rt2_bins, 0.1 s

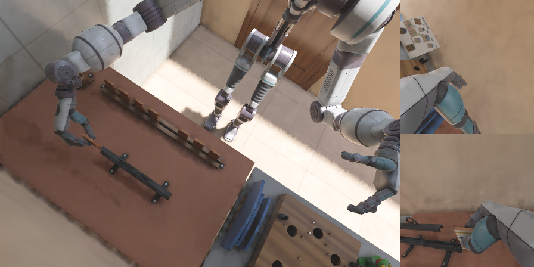R 822 -434 131, 5 69 -72, 99 -11 -3, 4, tips 22 44 153, 30 67 155, 6 69 155. L 583 365 433, 58 -81 -7, -79 -59 16, 119, tips 21 13 152, 30 -130 154, 6 -130 154. Base. Camera 911 -35 977, -38 -5 -92, -48 86 15

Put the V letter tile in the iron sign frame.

0 129 134 128 128 128 128 255 128 128 128 128 128 128 128 128 128 128 128 128 128 128 128 0 128 128 128 128 128 128 128 128 128 128 128 128
